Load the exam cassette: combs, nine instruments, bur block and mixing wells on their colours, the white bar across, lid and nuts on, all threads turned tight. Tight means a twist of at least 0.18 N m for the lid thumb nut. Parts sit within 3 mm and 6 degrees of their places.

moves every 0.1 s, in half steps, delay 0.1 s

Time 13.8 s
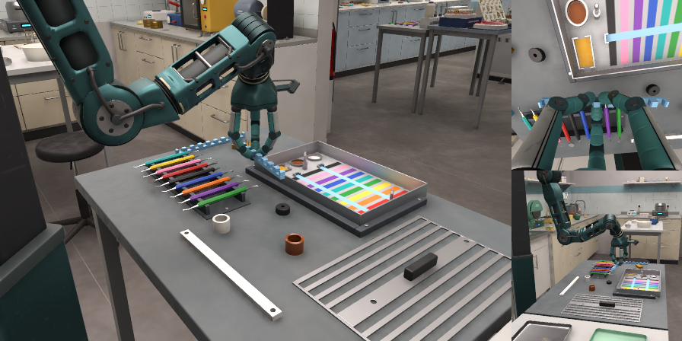C524 R504582452500600500501500400009t500488653i510506652m487508653e449545405

R609500471501488498500i496500498
R609502471501488498500i496500498
R606504472498488499500t500504498i496500499
R586516478500488500500i496500499
R561532485501490498500i496500499
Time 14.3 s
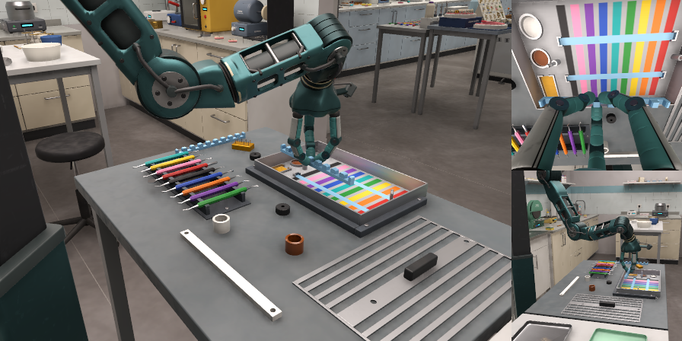C524 R531584445499600500511500401009t500488653i511506652m487508653e471534407

R532540492i496500498
R512534498i496500498
R500522500i496500498
Ri496500498
R498502499i496500499
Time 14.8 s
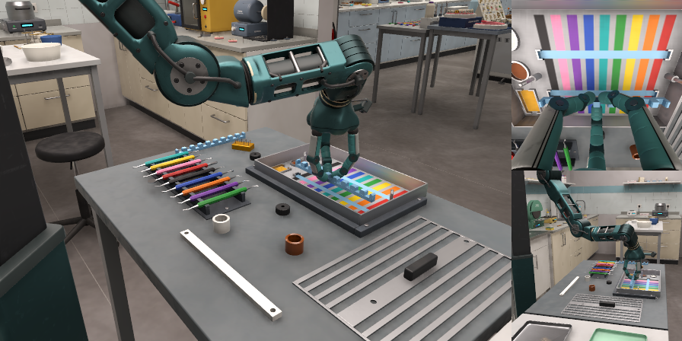C524 R535591444500600500513500401009t500488653i510506652m487508653e474532407

Ri496500499
Ri496500499
R497506497510500487500i496500498
R493512495522498470500i496500498
R491514492525498463500i496500498
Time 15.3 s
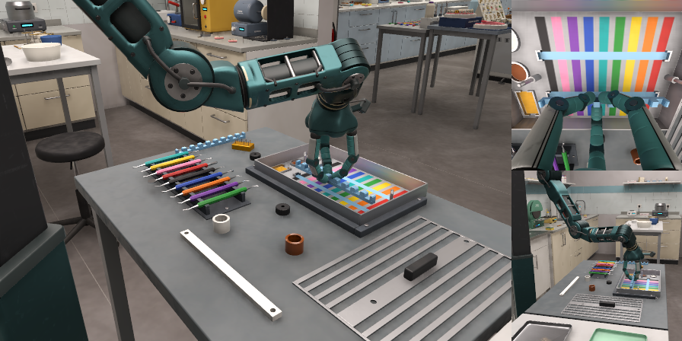C524 R535592443510599507514506401009t500488653i510506652m487508653e468537404

R492512494523500467500i496500499
R495510496517500477500i496500499
R498510499507500488500i496500499
R501506503502500494500i496500498
R500504504i496500498
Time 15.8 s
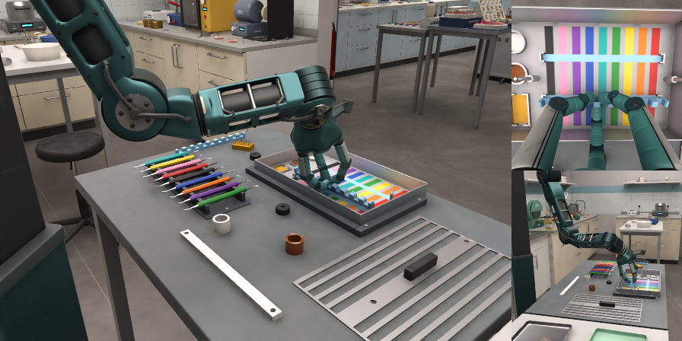C524 R535594443528594519516515402009t500488653i510506652m487508653e457543399

R497502503502500501500i496500498
R497502501503500503500i496500499
R497502497i496500499
R495502496501500503500i496500498
R498504499494500508500i496500498
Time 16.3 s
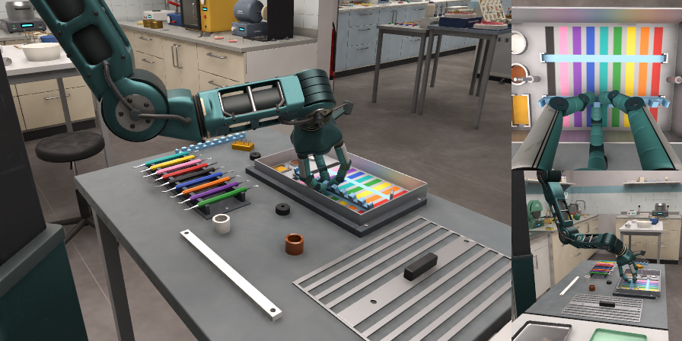C524 R534595443527594521516517403009t500488653i510506652m487508653e457543399

R504504502487500516500i496500498
R507506505482500522500i497500499
R507504505480500526500t500503499i498500500m507497497
R507504505482500522500i498500500
R506502502486500518500i497500499
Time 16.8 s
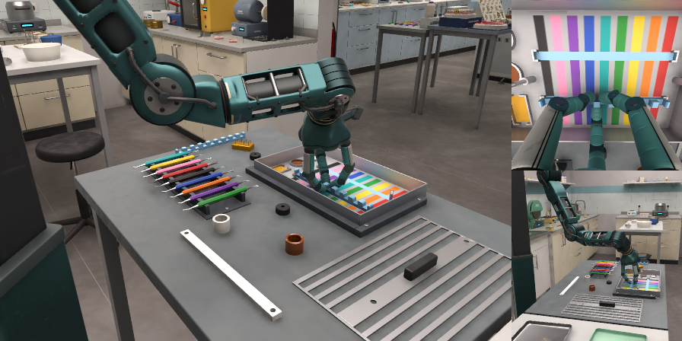C524 R535596444509599507514505401010t500488653i511506652m487508653e469536404

R504502502491500511500t500503498i497500499
Ri498500499
Ri497500499
Rt500504498i497500498m508496496
Ri497500499m507497497
Rt500502500i499500500m503499499
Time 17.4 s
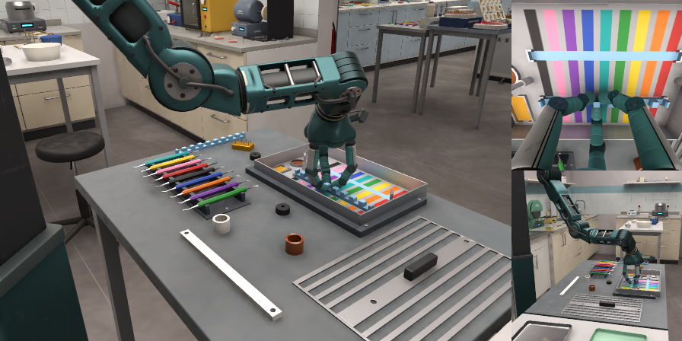C524 R535596444504600503514502401011t500488653i511506652m486508653e473534406

Rt500499500i500500501m499500500
Ri501501500
Rt500498500i502501500m499501500
Rt500497500i503502500m498501500
Rt500494500i505503500m496502500
Rt500492500i506503500m495503499
Rt500495500
Rt500498500i502501501
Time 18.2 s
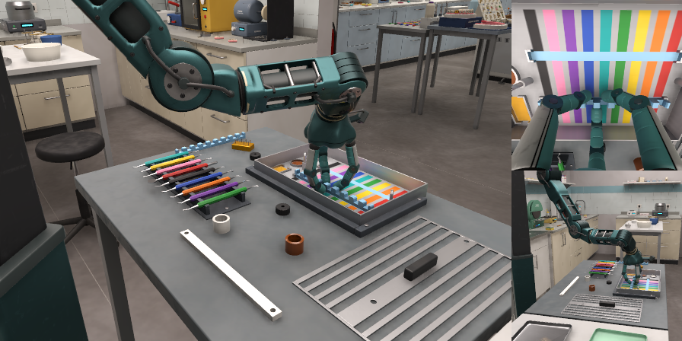C524 R535597444504600503514502401024t500480653i517510652m481511652e473534406

Rm501500500
Rm502499500
R500498500
R500490500
R498478499
R497458503
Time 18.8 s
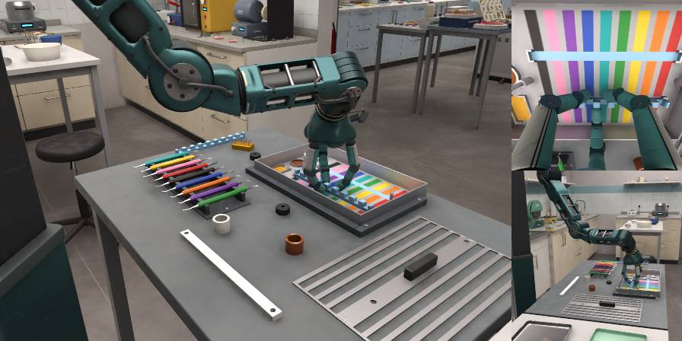C524 R535595444504600503514502401024t500480653i517510653m482510652e472534406

R492440508500498500500t500499500i501501500m499500501
R472444525500494500500
R450460544499490502500m499500500
R432480562499486502500
R424494569497484501500
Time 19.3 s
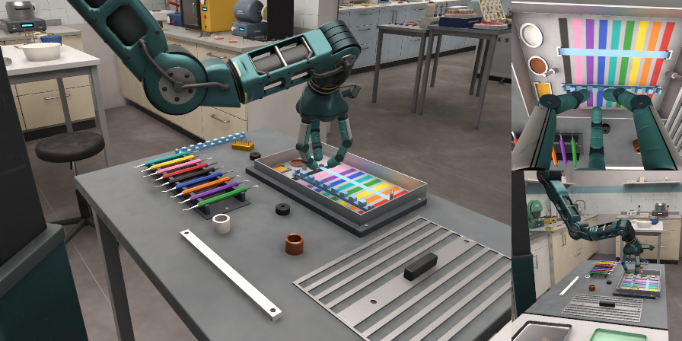C524 R528583450503600503519502402026t500479653i518510653m482511653e467536409

R419500572497484501500
R418500573499482502500
R418500573499482502500
R419502572499482502500
R421500572499482502500
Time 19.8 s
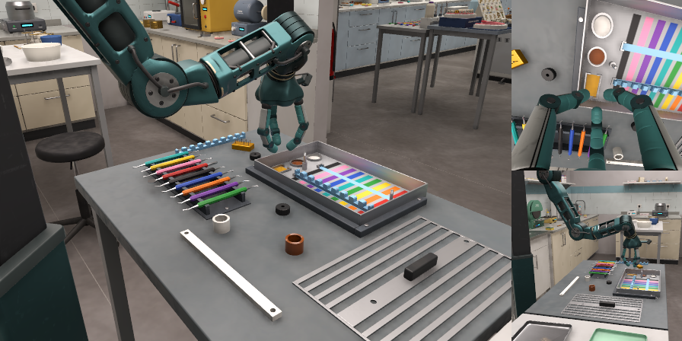C524 R507583469503600501534500406026t500479653i518510653m481511652e458539416

R421500572499480502500
R421500572499480502500
R419500572499482502500
R421500572501482503500
R421500572501482503500
